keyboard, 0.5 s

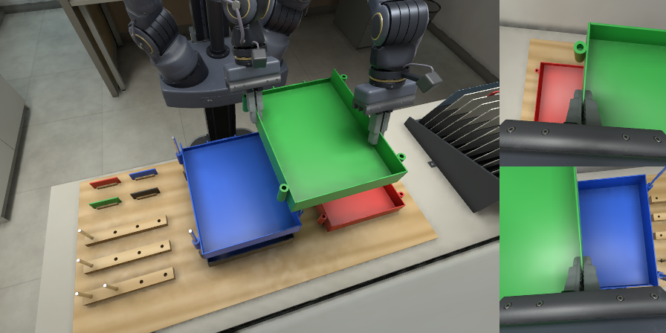R 26 450 413, 13 91 -40, -96 0 -29, 3. L 291 449 357, 13 91 -40, -96 0 -29, 3. Base. Camera 749, 2 85 52, 100 -3 0

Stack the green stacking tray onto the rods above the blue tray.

R> a111 f9 s34 x3 L> a111 f8 s32 x3
